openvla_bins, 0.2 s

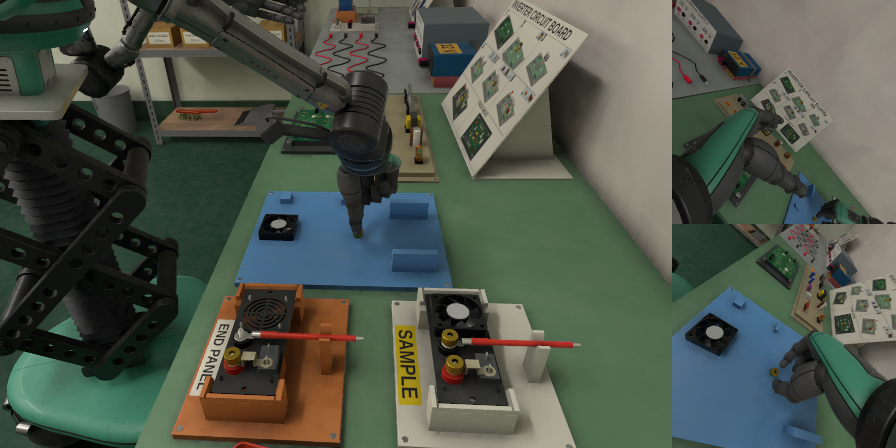R 31 -9 661, 4 83 56, 15 -55 82, 11, tips 15 29 125, 15 65 126, 6 44 74, -10 40 66, -22 39 59. L -111 -412 856, 64 57 -50, -73 28 -62, 96, tips 15 12 123, 21 -106 124, 4 -106 125, -13 -107 122, -28 -104 102. Camera 399, -3 -83 -56

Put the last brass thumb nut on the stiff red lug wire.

128 128 128 128 127 129 29 128 128 128 128 128 128 128 128 128 128 128 128 128 128 128 128 128 128 128 128 128 255 128 128 128 128 128 128 128 128 128 128 128 128 128 128 128
